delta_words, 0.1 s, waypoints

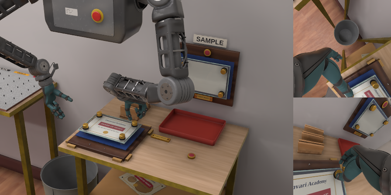R -39 926 1544, 0 100 1, 86 -1 51, 31, tips 15 24 125, 24 70 126, 7 70 125, -10 40 66. L -361 931 1619, 78 50 -37, 45 -87 -21, 96, tips 15 12 123, 24 -106 124, 6 -106 125, -10 -41 66. Base. Camera 1025, 1 47 88, 100 -1 0

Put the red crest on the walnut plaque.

R right 1 up 1 near 1 open 4t500496500i499506501m500496498r500500500 L near 1t500500500i500500501m500500500r500500500 B500500500
